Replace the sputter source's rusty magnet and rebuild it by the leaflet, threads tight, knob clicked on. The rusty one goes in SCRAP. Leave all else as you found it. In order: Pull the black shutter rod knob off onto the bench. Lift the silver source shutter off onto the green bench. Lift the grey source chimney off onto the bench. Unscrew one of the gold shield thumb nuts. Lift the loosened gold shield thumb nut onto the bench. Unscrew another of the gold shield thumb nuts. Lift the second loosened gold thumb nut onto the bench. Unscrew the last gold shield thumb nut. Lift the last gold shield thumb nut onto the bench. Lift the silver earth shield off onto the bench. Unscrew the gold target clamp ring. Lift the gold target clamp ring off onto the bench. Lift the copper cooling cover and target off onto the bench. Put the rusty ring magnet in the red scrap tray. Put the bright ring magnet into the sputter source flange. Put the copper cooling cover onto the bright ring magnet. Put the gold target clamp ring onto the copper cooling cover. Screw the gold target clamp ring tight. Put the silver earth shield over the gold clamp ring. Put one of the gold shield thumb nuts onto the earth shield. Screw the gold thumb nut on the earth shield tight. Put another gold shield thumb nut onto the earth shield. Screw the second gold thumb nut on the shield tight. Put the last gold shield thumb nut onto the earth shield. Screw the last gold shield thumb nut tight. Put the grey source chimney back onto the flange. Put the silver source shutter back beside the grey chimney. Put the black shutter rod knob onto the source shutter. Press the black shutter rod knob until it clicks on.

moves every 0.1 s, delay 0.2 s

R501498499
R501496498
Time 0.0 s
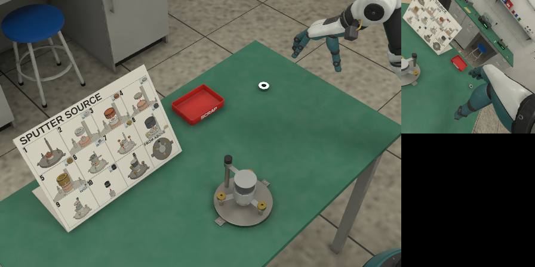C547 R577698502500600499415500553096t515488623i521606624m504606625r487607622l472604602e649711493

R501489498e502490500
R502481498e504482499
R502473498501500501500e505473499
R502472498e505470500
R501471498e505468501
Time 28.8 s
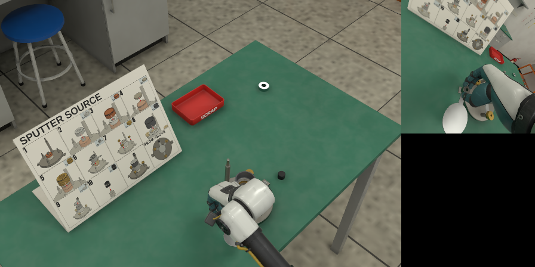C547 R513770428499600500450499587013t515533624i524560625m506562625r490543556l478542551e569748347

R499525494
R500515498
R500506499
hold
hold
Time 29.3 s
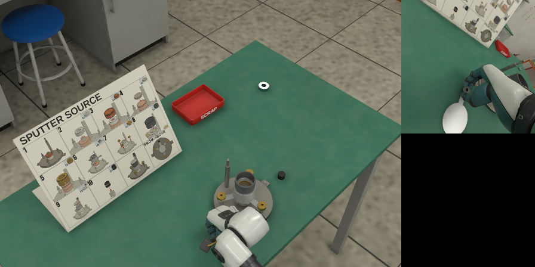C547 R512783422500600500453500588013t515533624i524560625m506562625r490543556l478542551e567752335

hold
Rt501511497i499495499m500494498
R500497499t500501500i500499500m500499500
Rt500498500i500502500m500502500
Rt500496500i500504500m500504500
R499498499t500493499i500509499m500508499r500499502l500499501
Rt500493500i500507500r500497503l500499504
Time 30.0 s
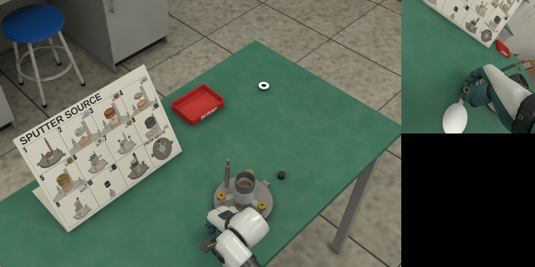C547 R512783421500600500452500588016t515531625i524561626m506563626r490543556l478542551e567752335

Rt500496500m500503500r500498506l500499503
Rr500499504l501499505
R500499500l500500503
Rr500500502l500500503
Rr500500502
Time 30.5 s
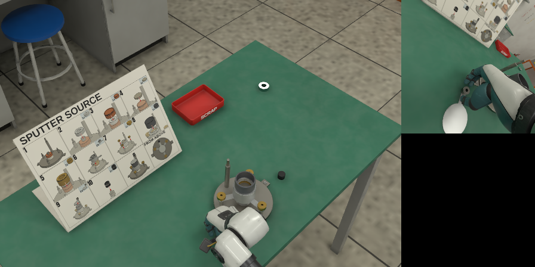C547 R512783421500600500452500588031t515524624i524570625m506570625r490540561l478540555e567752335

Rr500500502
Rr500500502l501500501
Rr500500502
R499493499t500488500i500512500m500512500r500500502l501499501
R499483499t500482500i500518500m500517500
R500469499
R501457500500501500500
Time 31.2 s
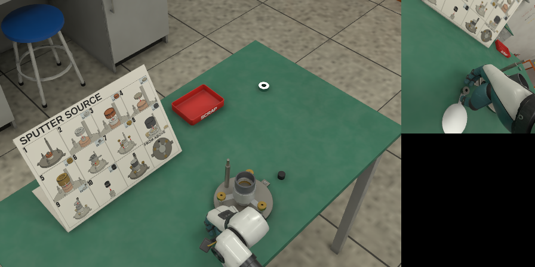C547 R512782422500600500453500588036t515521624i524573626m506573626r490540566l479540559e567752336

R504452507500503500500m500502500
R510456517499506500500
R517463528499509500500
R523471537500512500500
R526477542500514500500
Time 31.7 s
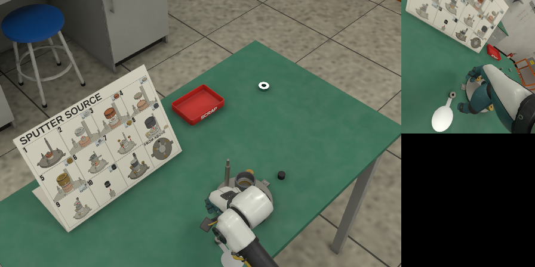C547 R514763425500600500456500590066t515506624i524587625m506587625r490540566l479539560e566749344

R527479544500514500500
R525484540500513500500
R522492534501512500500
R514504522501508500500
R506516509
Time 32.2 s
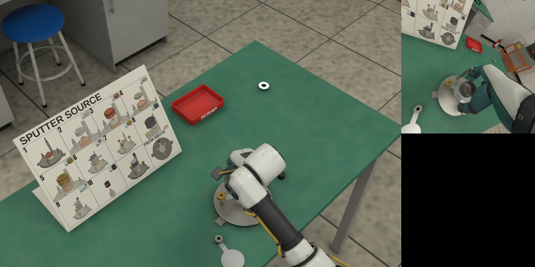C547 R527751447499600499478501598066t515506624i524587625m506587625r490540566l479539560e572739363

R501522501t500506500i500495500m500495500
R500521498
R500514498t500505500i500495500m500495500
Rt500505500i500495500m500495500
R500500499i500495500m500495500
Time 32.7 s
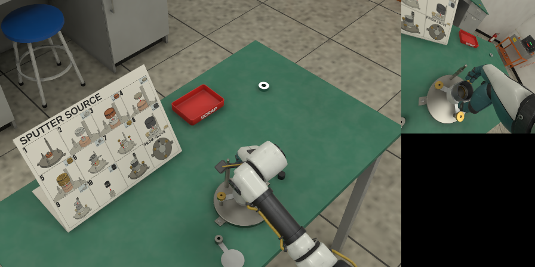C547 R531759453499600500485500599058t515510624i524584625m506583625r490540566l479539560e573739364

Rt500504500i500495500m500500499
Rt500502500i500499500m500499500
Rt501509499i499497499m500495499r500500498l500500499
Rt501516498i499493499m500491498r500500497l500500497
Rt501517498i499492499m500491498r500500497l501500497
Rt501518497i499491499m500490498r500500497
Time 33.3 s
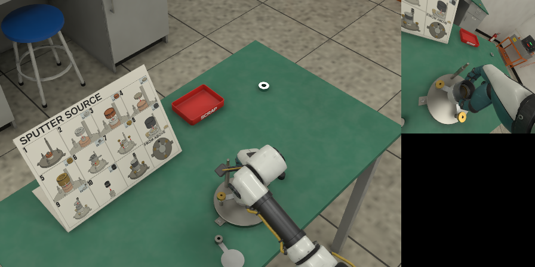C547 R531761453499600500485500599050t515514624i524579625m506579625r490540565l479539559e573739363

Ri499491499r500500497l501501498
Rr500500497l500500498
R500493498r500500497l500500498
R500484498r500501497l500500498
R505478501500499500500
R514480504500497500500r500501498l500501498
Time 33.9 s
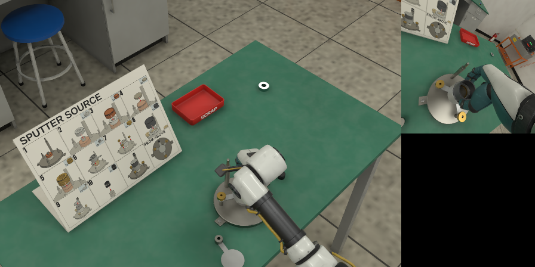C547 R531761453500600500485500599049t515515624i524579625m506579625r490540560l479539554e573739363

R527492509500495500500
R539507513500492500500
R546517516500490500500r499501499l500501499
R548519517500490500500
R548519516501490500500
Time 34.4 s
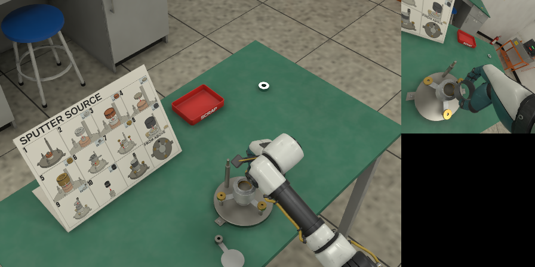C547 R541757457500600500478500598049t515515624i524579625m506579625r490541557l479540552e586734367

R548520516501489500500r500502499
R547520516500490500500
R547520517500490500500
R538523513501492500500
R522526507501495500500
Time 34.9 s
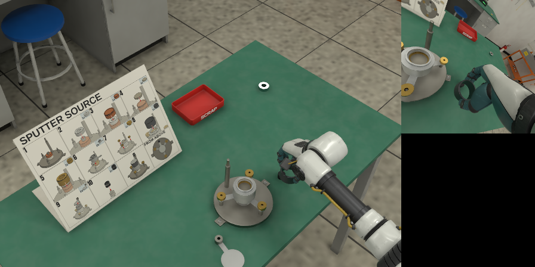C547 R566768466500600499460501592049t515515624i524579625m506579625r490543556l478541551e607723370

R509525501
R501517499
R499508498
hold
R500499498
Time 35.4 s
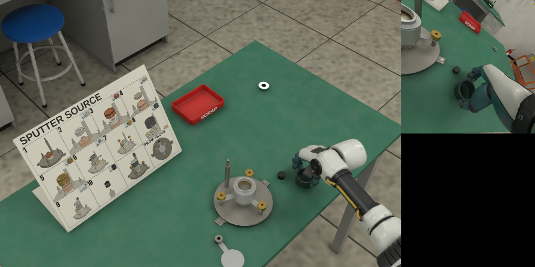C547 R577781470500600500453500588049t515515624i524579625m506579625r490543556l478541551e605723371

hold
hold
R500499499t500509499i500495500m500495499
R500498499t500499500i500499500m500499500
Rt500498500i500502500m500502500
Rt500496500i500504500m500504500
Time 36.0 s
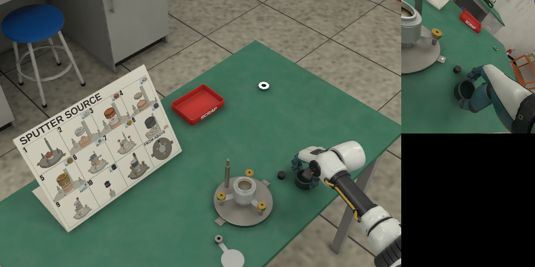C547 R577782471500600500453500588049t515514624i524579625m506579625r490543556l478541551e605723371

Rt500493500i500509500m500508500r500499502l500499501
Ri500507500r500496503l501497503
Rr500499505l501498505
Rt500499500m500501500r500499503
R499497498r500501505l500500502
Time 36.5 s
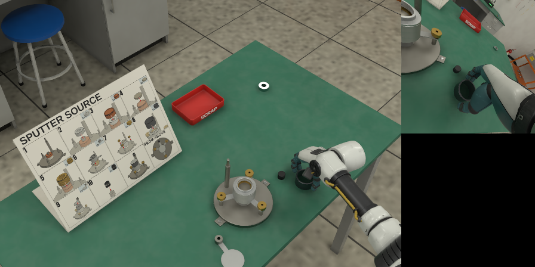C547 R578782471500600500453500588066t515506624i524587625m506587625r490540558l479539553e605723371

Rl500500502
hold
Rr500500502l501500502
hold
Rr500499501l500500502
R500493498r500499501
R499484498
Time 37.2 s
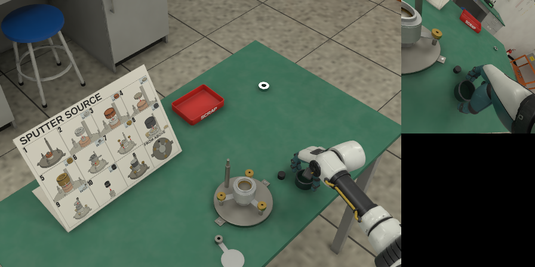C547 R577782470500600500453500588066t515506624i524588625m506587625r490541565l479539558e605723371

R496476499501499501500t500513500i500488500m500488500
R491473499502497502500
R481477498504494503500t500512500i500488500m500488500
R471484498506490505500t500510500m500495500
R464489499507488506500i500495500m500495500
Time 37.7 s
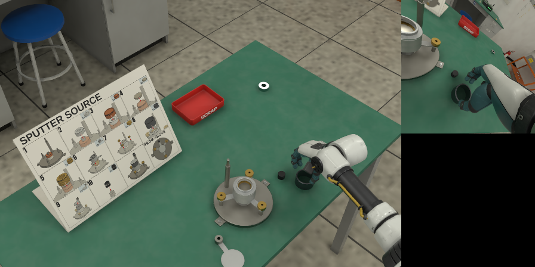C547 R576774471499600501451498587048t515515624i524578625m506578625r490540566l478539560e609720371

R462491499507488507500t500502500i500495500m500495500
R461491499508488507500i499499500m500499500
R462491499508488507500t500506499i499496499m500497499r500500499l501500499
R462490499508487507500t500502500i500498500r499500500l501500500
R462490499507487507500t501508498i500495499m500495499r500500498l500501498
